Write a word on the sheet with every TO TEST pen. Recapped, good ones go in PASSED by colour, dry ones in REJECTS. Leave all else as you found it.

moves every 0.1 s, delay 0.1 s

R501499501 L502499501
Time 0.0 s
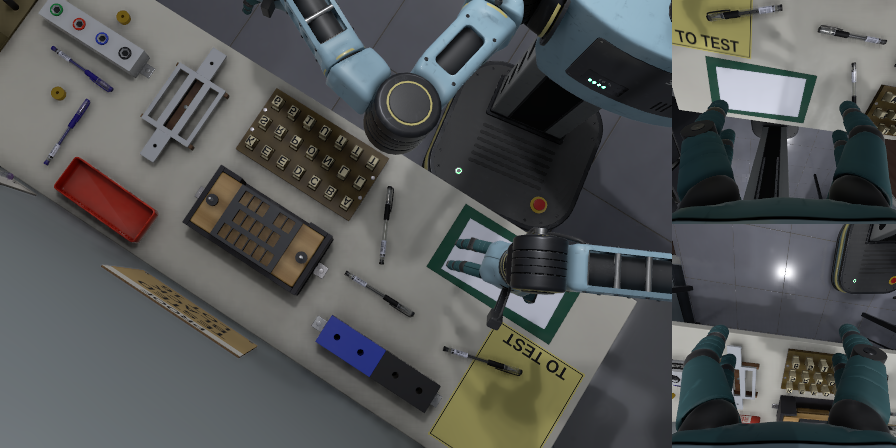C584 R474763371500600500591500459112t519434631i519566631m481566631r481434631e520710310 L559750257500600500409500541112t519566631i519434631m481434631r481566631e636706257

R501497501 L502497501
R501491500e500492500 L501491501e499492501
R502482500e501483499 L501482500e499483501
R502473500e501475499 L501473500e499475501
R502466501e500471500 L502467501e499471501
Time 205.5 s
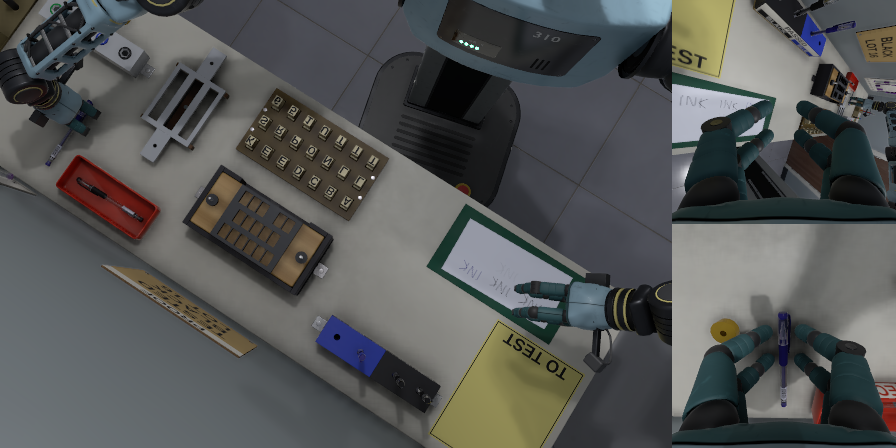C584 R371794335500600501585500448022t518481631i519519631m481520631r481481631e438712361 L572749244433574506428433516024t519520631i519480631m481480631r481520631e659739291

Rt500505500i500496500m500496500r500505500
hold
Ri500496500
Rt500505500i500496500m500496500r500505500
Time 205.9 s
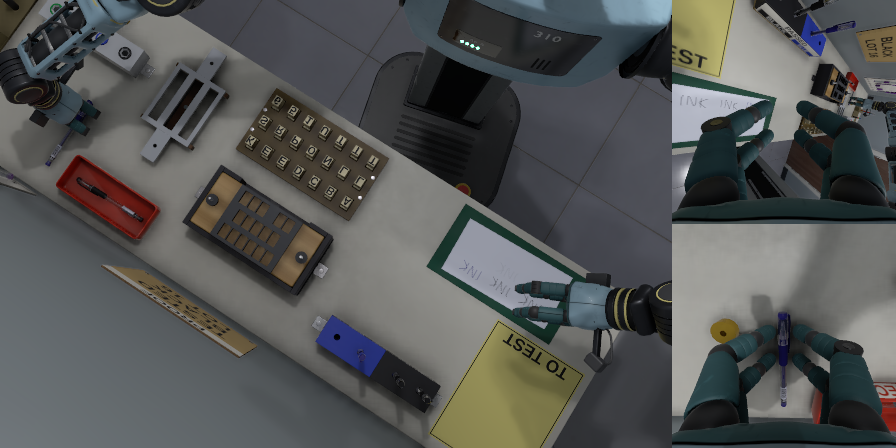C584 R371794335500600500585501447015t518485631i519516631m481517631r481483631e438712361 L572749244433574506428433516024t519520631i519480631m481480631r481520631e659739291

Rt500505500i500496500m500496500r500505500
Ri500496500m500496500r500505500
Rt500505500i500496500m500496500r500505500
Rt500499500i500501500m500496500r500505500
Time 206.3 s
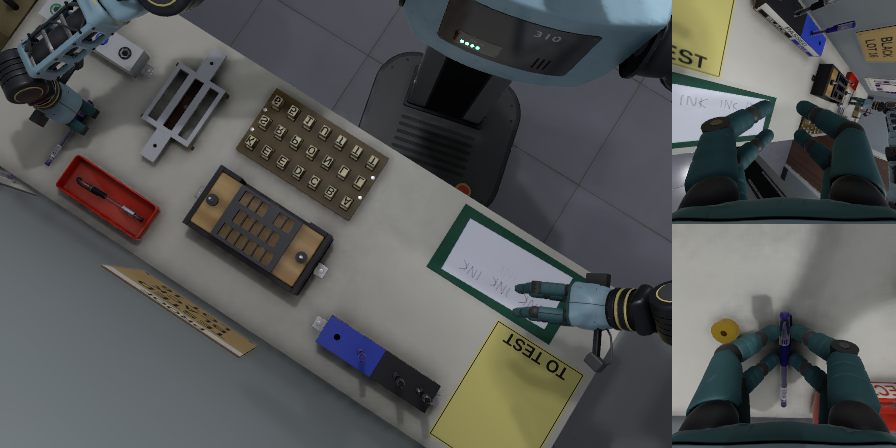C584 R371794335499600501585501447008t518489631i519513631m481513631r481487631e438712361 L572749244433574506428433516024t519520631i519480631m481480631r481520631e659739291

Ri500501500m500496500r500505500
Rt500504498i500495498m500496498r500505498
Rt500507498i500491497m500493497r500508497
Rr500508496
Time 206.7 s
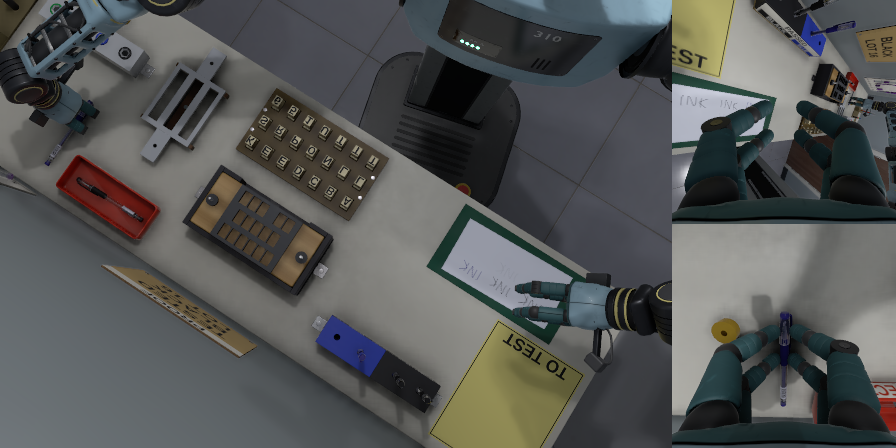C584 R371794335499600500585501447007t518490631i519513631m481511631r481488632e438712361 L572749244433574506428433516024t519520631i519480631m481480631r481520631e659739291

hold
Rr500507497
hold
hold
R501496501
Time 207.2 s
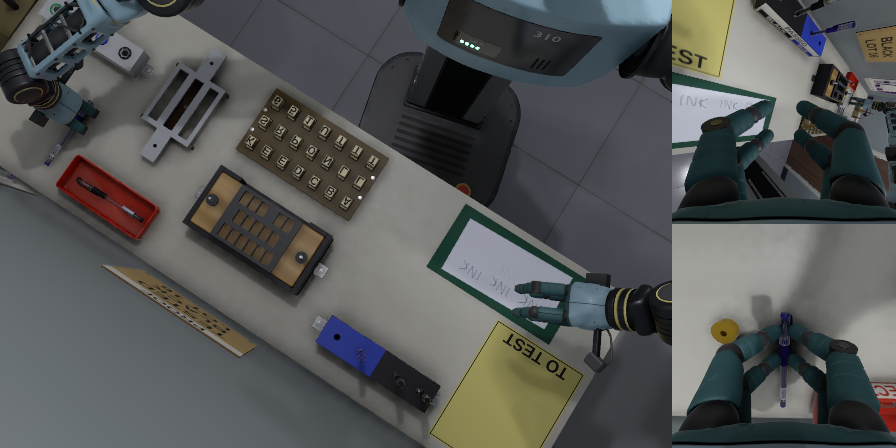C584 R371794335500600501585501448006t518490631i519512631m481511631r481489631e438712360 L572749244433574506428433516024t519520631i519480631m481480631r481520631e659739291

R501489500
R501478500
R504467500500501499500
R515457496499506496500
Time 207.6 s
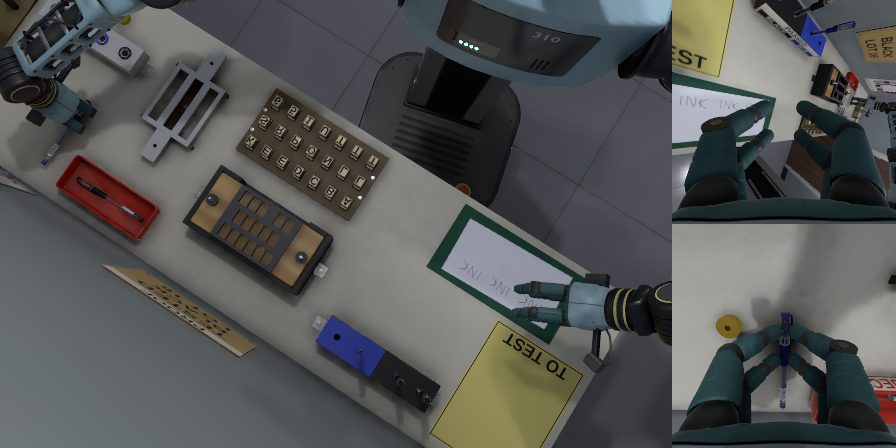C584 R371791335500600501585501448006t518491631i519512631m481511631r481489631e438710362 L572749244433574506427433516024t519520631i519480631m481480631r481520631e659739291

R529452489498513493500
R545450481497521488500
R557451476497527484500
R564454472498531481500
